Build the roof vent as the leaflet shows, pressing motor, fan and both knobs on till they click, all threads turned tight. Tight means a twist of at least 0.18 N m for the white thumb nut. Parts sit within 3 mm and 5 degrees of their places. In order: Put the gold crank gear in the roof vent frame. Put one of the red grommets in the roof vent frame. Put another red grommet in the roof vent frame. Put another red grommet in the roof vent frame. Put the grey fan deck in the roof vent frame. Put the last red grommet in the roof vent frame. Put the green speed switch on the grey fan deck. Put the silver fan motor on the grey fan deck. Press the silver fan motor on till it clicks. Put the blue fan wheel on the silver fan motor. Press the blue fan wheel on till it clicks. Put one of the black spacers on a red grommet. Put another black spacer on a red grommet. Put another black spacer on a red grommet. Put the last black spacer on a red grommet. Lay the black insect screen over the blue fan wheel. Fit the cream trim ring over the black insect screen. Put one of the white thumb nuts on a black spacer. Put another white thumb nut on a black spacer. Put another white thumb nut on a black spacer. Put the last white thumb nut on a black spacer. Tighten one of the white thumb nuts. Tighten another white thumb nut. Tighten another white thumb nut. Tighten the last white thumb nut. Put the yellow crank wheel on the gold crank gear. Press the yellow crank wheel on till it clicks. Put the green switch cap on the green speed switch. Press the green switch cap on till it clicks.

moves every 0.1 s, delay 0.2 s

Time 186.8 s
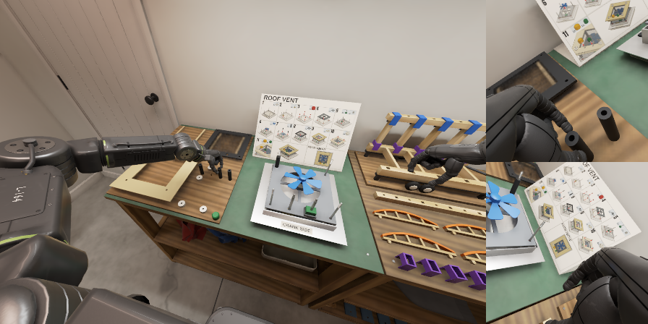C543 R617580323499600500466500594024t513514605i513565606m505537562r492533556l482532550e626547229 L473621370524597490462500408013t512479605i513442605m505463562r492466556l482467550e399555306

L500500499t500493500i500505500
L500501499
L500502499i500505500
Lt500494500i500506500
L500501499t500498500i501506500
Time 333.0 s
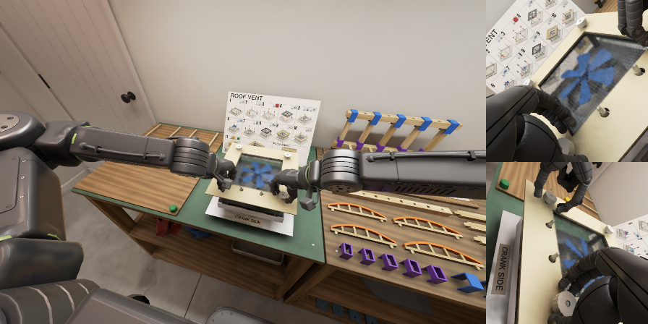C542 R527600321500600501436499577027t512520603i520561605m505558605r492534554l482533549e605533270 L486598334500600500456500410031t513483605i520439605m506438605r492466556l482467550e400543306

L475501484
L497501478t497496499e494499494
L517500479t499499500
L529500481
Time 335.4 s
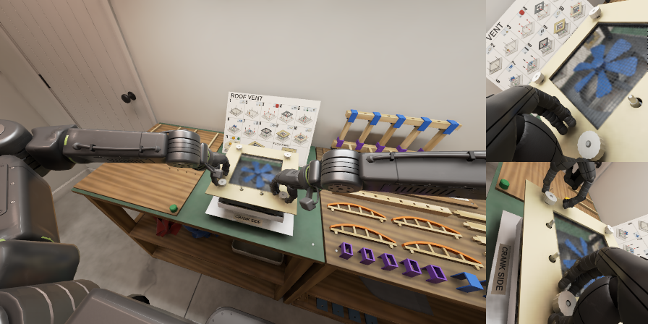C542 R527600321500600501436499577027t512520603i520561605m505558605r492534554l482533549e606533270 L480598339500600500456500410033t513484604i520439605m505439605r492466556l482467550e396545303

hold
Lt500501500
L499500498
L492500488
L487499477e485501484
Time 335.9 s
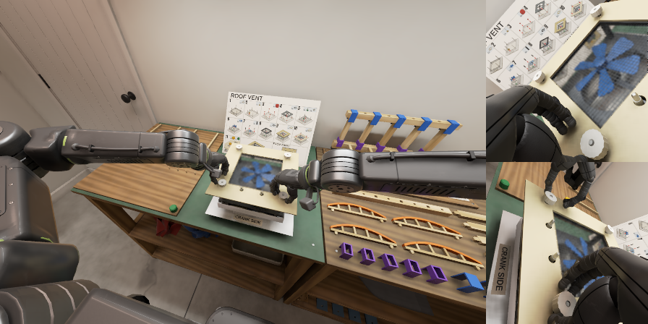C542 R527600321500600501436499577027t512520603i520561605m505558605r492534554l482533549e605533270 L479598339500600500456500410032t512483604i520439605m505439605r492466556l482467550e395545302

L495499473
L510500475
L524501480
L531501485
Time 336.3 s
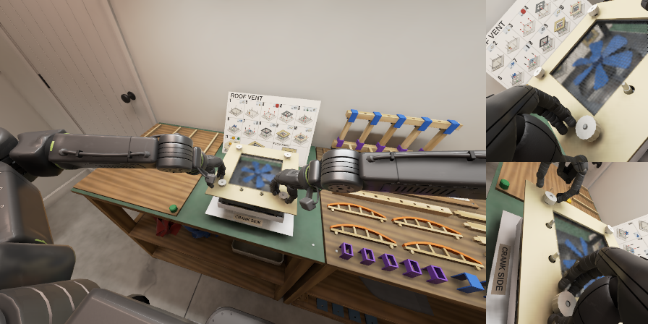C542 R527600321500600501436499577027t512520603i520561605m505558605r492534554l482533549e606533270 L477598333500600501456501410032t512483604i520438606m505439605r492466556l482467550e393545300

L529500501i501508499
L522500518i500506499
L500500529i500501500m501506499e503500502
L478501528m500502499e483503485
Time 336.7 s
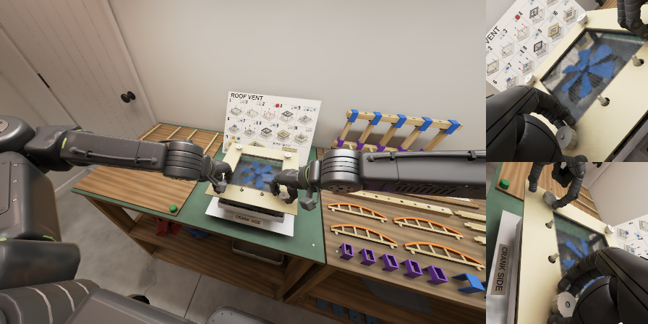C543 R527600321500600500436500577027t512519603i520560604m505557604r492534554l482533549e605533270 L484598330500600501456501410035t512483604i520438605m505434606r492466556l482467550e398543305

L466501509m500501500
L466501489t496496500i500499500m500499500
L486500480t496493500
L507500477t499498500
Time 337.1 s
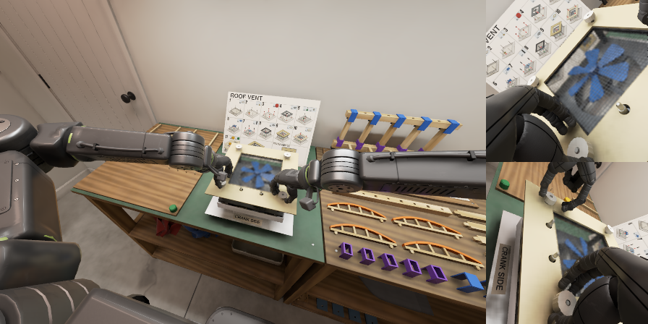C542 R527600321500600501436499577027t512520603i520561605m505559605r492534554l482533549e605533270 L479598337500600500456500410034t514486604i520439605m505439605r492466556l482467550e394544301

L524500481
L531501485
L529501501i501508499
L521501517i500506499m500506499
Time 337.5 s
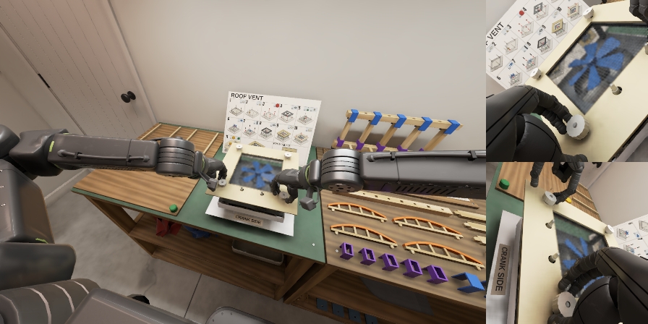C543 R527600321500600500436499577027t512519603i520560604m505557604r492534554l482533549e606533270 L480598331500600501457501410036t512483604i520433606m505436605r492466556l482467550e396544303

L499500529i500501500m500506499e501498501
L478500528m500502500
L466500509m500500501
L467501489m500499500
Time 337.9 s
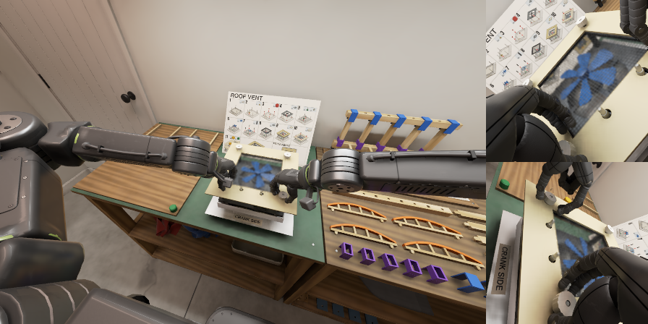C542 R527600321500600501436499577027t512520603i520561605m505558605r492534554l482533549e605533270 L485598335500600500456500410032t514484605i520439605m505439605r492466556l482467550e399543306

L486501479t496494499
L507500478t499498500
L524500481
L531500485
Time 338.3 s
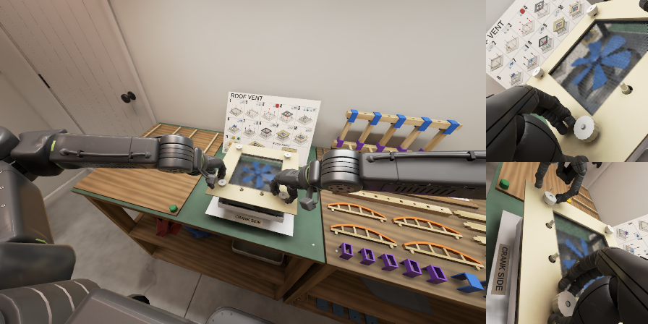C542 R527600321500600501436499577027t512520603i520560605m505558605r492534554l482533549e606533270 L477599334500600500456501410032t512483604i520439605m505439605r492466556l482467550e392545299

L529501500i501508499e527490523
L521501517
L500500529i500501500m501506499
L478500528m500502500
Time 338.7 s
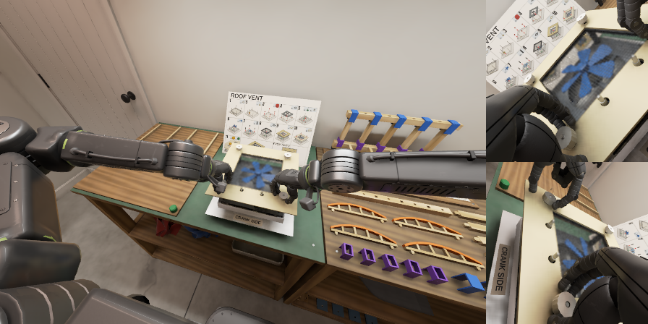C543 R527600321500600501436499577027t512520603i520560605m505558605r492534554l482533549e605533270 L485599330500600500456500410033t512483605i520439605m505436605r492466556l482467550e400543306

L466500509
L466501490i500499500m500499500
L485501480t496494499
L507501477
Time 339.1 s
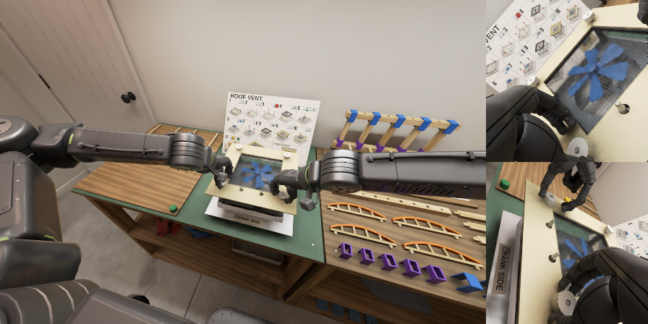C542 R527600321500600501436499577027t512520603i520561605m505559605r492534554l482533549e605533270 L479599337500600500456500410034t514486605i520439605m505439605r492466556l482467550e394545301

L524500480t500499500e520491518
L532501484t500501500i500503500
L529500501i500508499
L521500518m501506499
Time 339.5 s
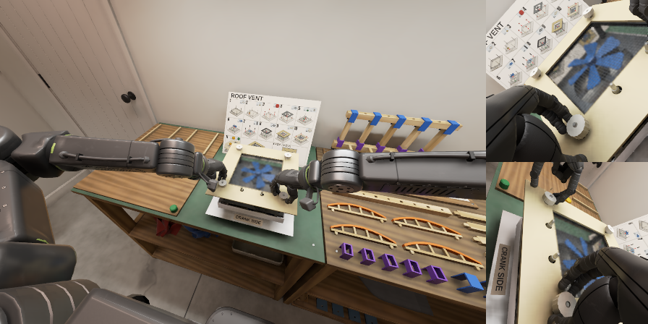C543 R527600321500600501436499577027t512519603i520560604m505557604r492534554l482533549e606533270 L479599331500600501456501410035t512482604i520432606m505438605r492466556l482467550e394545301

L499500529i500501500m500506499
L478501528m500502500
L466501509
L465501490m500499500
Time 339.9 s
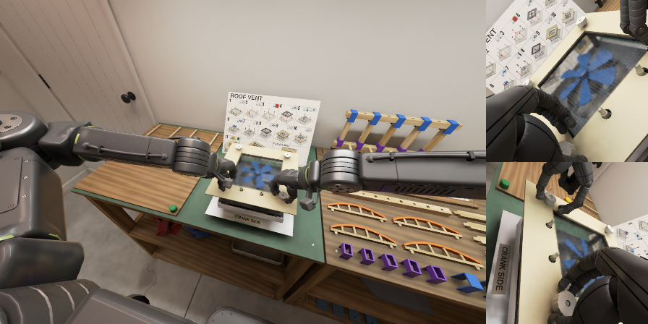C542 R527600321500600501436499577027t512520603i520561605m505558605r492534554l482533549e605533270 L486599334500600500456500410032t512483604i520439605m506438605r492466556l482467550e400543307

L476501484t496493499
L488500487t499498500
Lt500499500
hold
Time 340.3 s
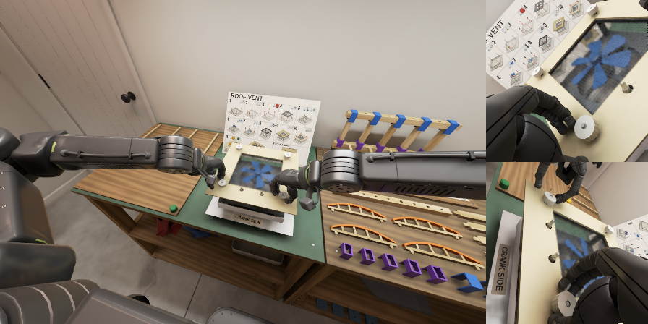C542 R527600321500600501436499577027t512520603i520560605m505558605r492534554l482533549e606533270 L476599334500600500456500410033t512484604i520439605m505438605r492466556l482467550e392546299

hold
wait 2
L510500495e508494508
L520501490e518492517
L529501486e526489524
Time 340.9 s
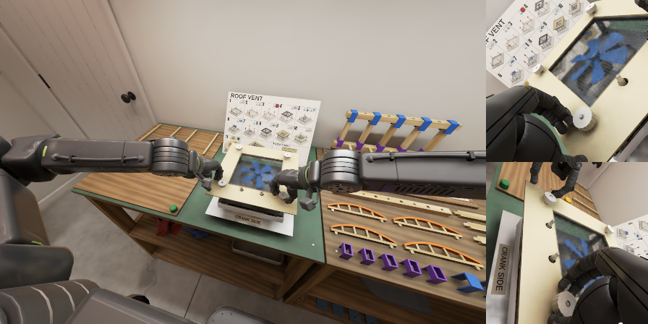C542 R527600321500600501436499577027t512520603i520560605m505558605r492534554l482533549e605533270 L475599333500600500456500410032t512483604i520438605m505438605r492466556l482467550e390547298

L534501486
L531500500i501508499
L522500517i500507499
L499500529i500501500m501506499
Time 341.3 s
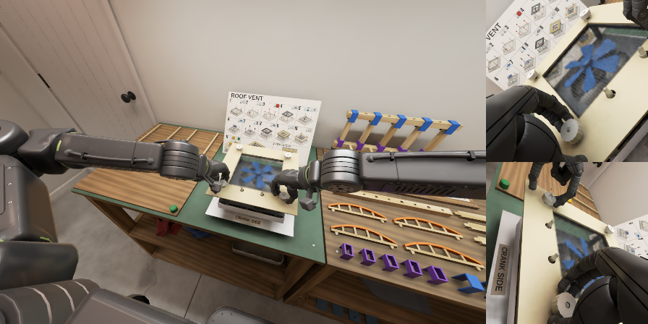C543 R527600321500600500436500577027t512519603i520559604m505557604r492534554l482533549e606533269 L482599330500600501457500410036t512483604i520434606m505434606r492466556l482467550e397544303

L478500528m500502500
L465500509
L467500490i500499500
L485501480t495494499
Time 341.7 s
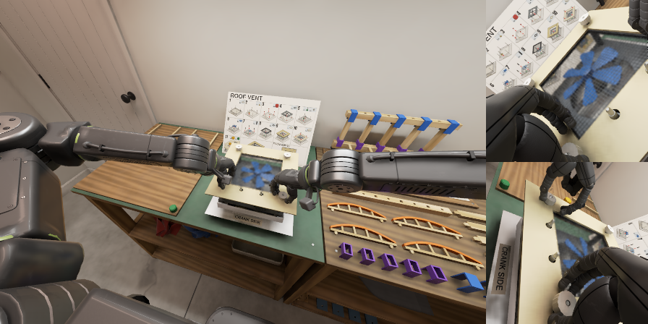C542 R527600321500600501436499577027t512520603i520561605m505559605r492534554l482533549e605533270 L484599336500600500456500410034t517486605i520439605m506439605r492466556l482467550e399544306

L507501477t499498500e505497503
L524501480e520490518
L532501485t501500500
L529500501i501508500
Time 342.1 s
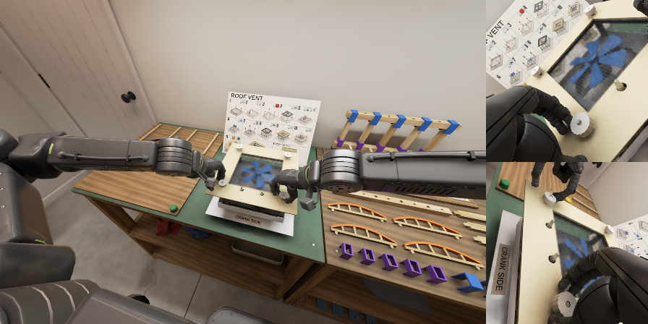C542 R527600321500600501436499577027t512519603i520560605m505558605r492534554l482533549e606533270 L477599333500600501456501410033t512483604i519436605m505439605r492466556l482467550e393546300

L521500518
L499500529i500501500m501506499
L478500528m500501500
L466500509
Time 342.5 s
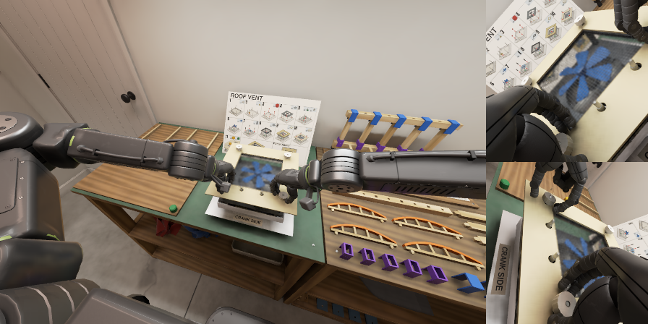C542 R527600321500600501436499577027t512520603i520561605m505558605r492534554l482533549e605533270 L485599331500600500456500410032t513483604i520439606m505438605r492466556l482467550e400543307

L467500489
L485501479t495494500
L507501477e505496503
L524501481
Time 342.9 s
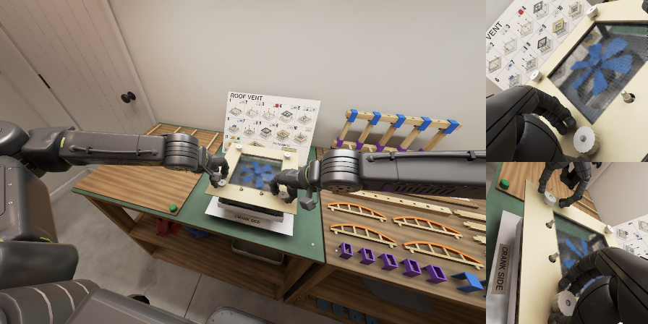C542 R527600321500600501436499577027t512520603i520560605m505558605r492534554l482533549e605533270 L477599335500600500456500410032t513484604i520439605m505439605r492466556l482467550e392546299

L532501485
L530501500i501508499
L522500517t500501500i500507499
L500500529i500501500m501505499
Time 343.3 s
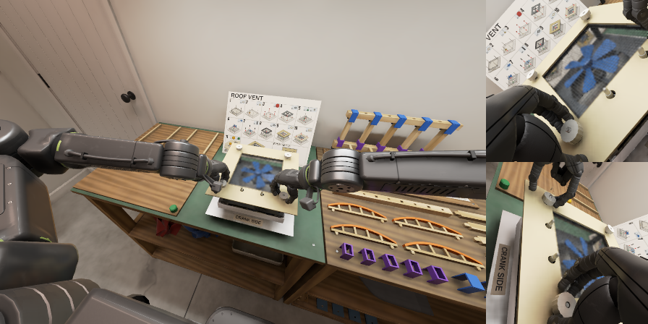C543 R527600321500600500436500577027t512518603i520559604m505557604r492534554l482533549e606533270 L483599330500600501457500410035t512482605i520436606m504433606r492466556l482467550e399543305

L478500528m500501500
L465500509
L466500490t495496499i500499500e470508471
L485500480t495493499e483502484
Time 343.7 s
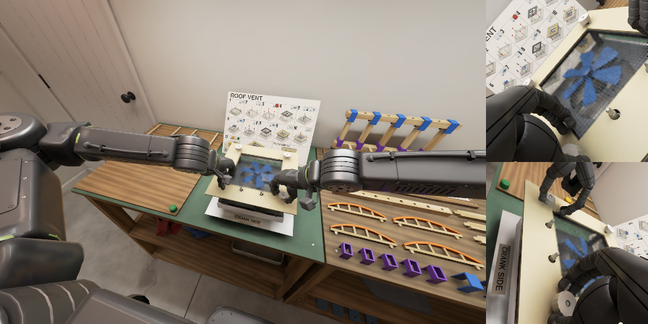C542 R527600321500600501436499577027t512520603i520561605m505559605r492534554l482533549e605533270 L483599337500600500456500410037t520489605i520439605m505439605r492466556l482467550e396545304

L507501478t498497500e504495503
L524500480t500499500
L531501485
L530500500i501507500
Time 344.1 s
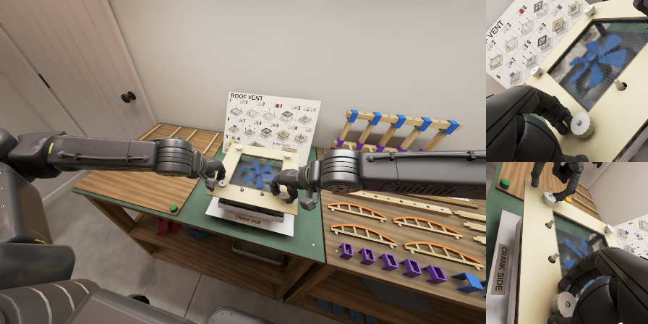C542 R527600321500600501436500577027t512519603i520560604m505558604r492534554l482533549e606533270 L478599332500600501457501410034t513483605i519434606m505439605r492466556l482467550e395544301

L521500518i500506500m501504499
L500500529i500502500m501505499
L478500528i500499500m500501500
L466500509t500501500i500499500
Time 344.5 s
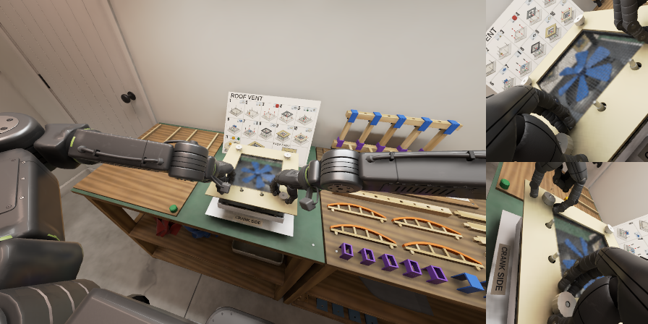C542 R527600321500600501436499577027t512520603i520560605m505558605r492534554l482533549e605533270 L486599333500600500456500410031t513482604i520439606m505438605r492466556l482467550e400543307

L465500491t495496500
L475501485t494493500
Lt498498500
L496500494
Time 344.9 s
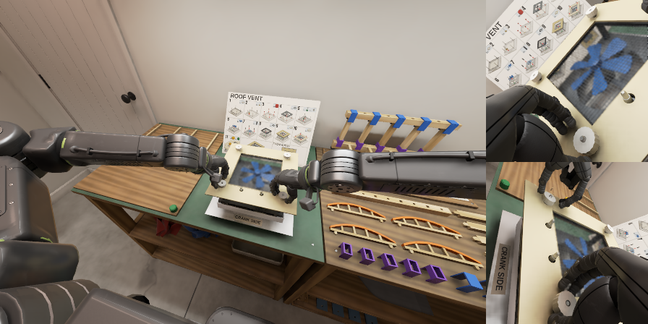C542 R527600321500600501436499577027t512519603i520560605m505558605r492534554l482533549e605533270 L477599335500600500456500410033t513484605i520439606m505439606r492466556l482467550e392546299

hold
hold
hold
L510500495e508494508
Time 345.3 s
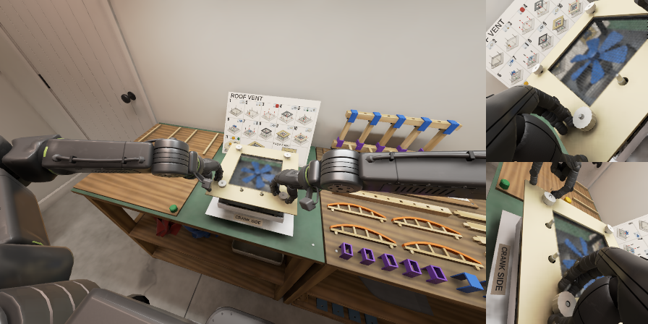C542 R527600321500600501436499577027t512519603i520560605m505558605r492534554l482533549e605533270 L475599333500600500456500410032t512483605i520439606m505439606r492466556l482467550e390547298

L520500489e516491516
L529500485e526489524
L534500485i501500500e531490527
L534500499e529491525
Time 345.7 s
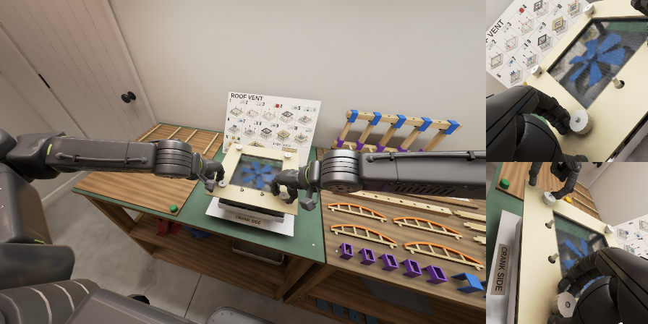C543 R527600321500600500436500577028t511517604i520558604m505557604r492534554l482533549e606533270 L479599331500600501457501410034t512483605i517434606m505439606r492466556l482467550e395545301

L524500516i502507499m501503499
L500500528
L477501528i501501500
L465501510i500499500
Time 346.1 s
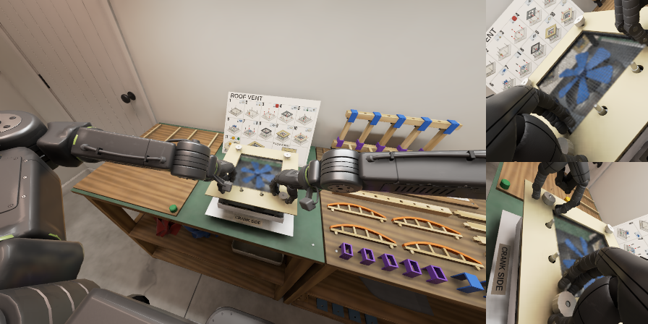C542 R527600321500600500436499577028t512520603i520561605m505560606r492534554l482533549e605533270 L486599333500600500456500410032t512483605i520439605m505438605r492466556l482467550e400543307

L467501491
L489501486t495494499
L512500490
L520500497t500499500e518493516
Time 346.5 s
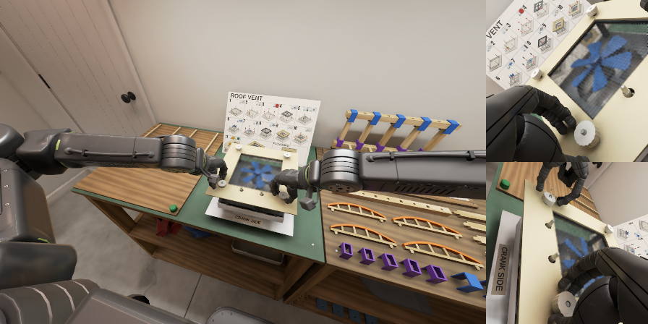C542 R527600321500600500436500577028t512519603i520560604m505560605r492534554l482533549e606533270 L477599334500600500456500410033t513484605i520438605m505439605r492466556l482467550e393546300

Le514493512
L507500501
hold
hold
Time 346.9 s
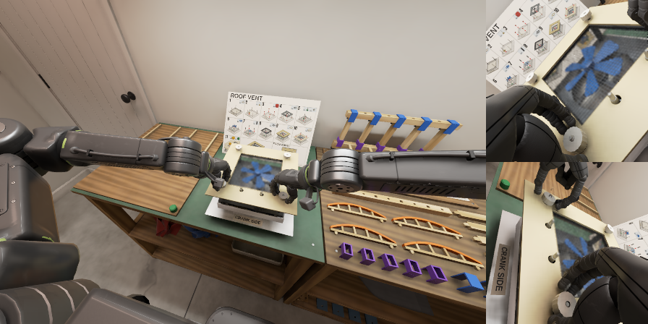C542 R527600321500600500436500577028t512519603i520560605m505560605r492534554l482533549e605533270 L481599333500600500456500410032t513483605i520438605m505439605r492466556l482467550e396544304

hold
L502500500t500494500i500505500m500505500
L503500500499501500500
L503500500499502500500m500505500
Li500505500m500505500
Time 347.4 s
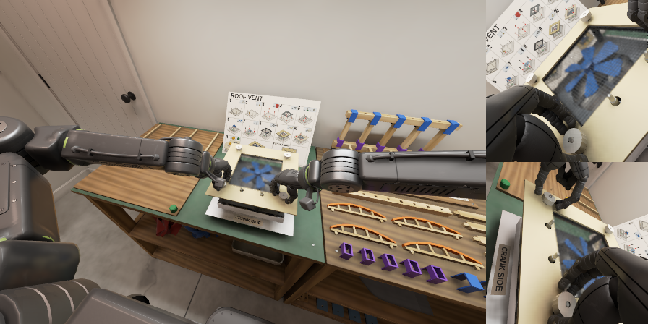C542 R527600321500600500436500577028t512519603i520560605m505560605r492534554l482533549e605533270 L482599333500600500456500410027t513480605i520440605m505441605r492466556l482467550e397544304

L501500500500502500500t500500499m500505500
L501501500500504500500i500505500m500501500
L501501500500516500500i500505500
L501501499500529500500t501495499i499502499m500503498
